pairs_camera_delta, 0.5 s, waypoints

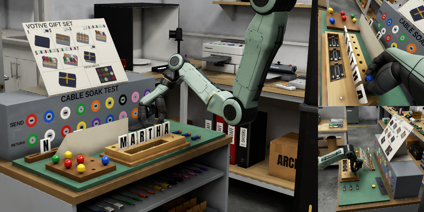R -20 79 1977, 9 99 12, -99 10 -5, 17, tips 19 37 149, 31 73 150, 8 74 150, -13 52 68. Base. Camera 627, 1 -97 -24

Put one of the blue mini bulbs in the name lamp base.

position x=-1 y=-12 z=-3 rotation rx=+1.0 ry=+0.1 rz=-0.4 grip=+9 thumb thumb_x=+0 thumb_y=-5 thumb_z=+0 index index_x=+0 index_y=+6 index_z=+0 middle middle_x=+0 middle_y=+6 middle_z=+0 ring ring_x=+0 ring_y=-1 ring_z=+2 | base forward=+0 left=+0 turn_left=+0.0
